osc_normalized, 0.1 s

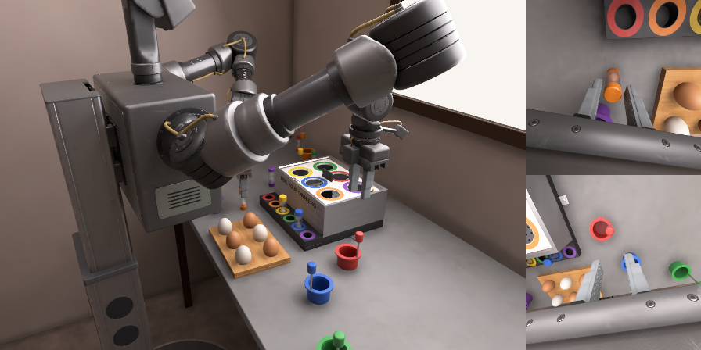R 420 -300 1046, 0 0 -100, -9 -100 0, 33. L 340 136 869, 0 0 -100, -35 -94 0, 33. Base. Camera -162 -864 1459, 45 78 -43, 86 -51 -2

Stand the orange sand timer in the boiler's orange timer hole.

[0.000, 0.000, 0.000, 0.000, 0.000, 0.000, 0.40, 0.001, 0.003, 0.002, 0.000, 0.000, 0.000, 0.40, 0.000, 0.000, 0.000]
